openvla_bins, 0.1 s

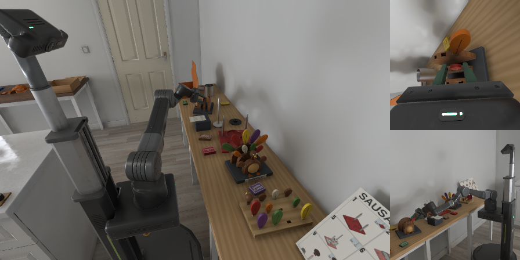R 64 -249 1549, 71 21 67, -8 97 -22, 39. Base. Camera 744, -5 -84 -53

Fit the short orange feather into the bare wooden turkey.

122 130 115 126 130 129 90 128 128 128
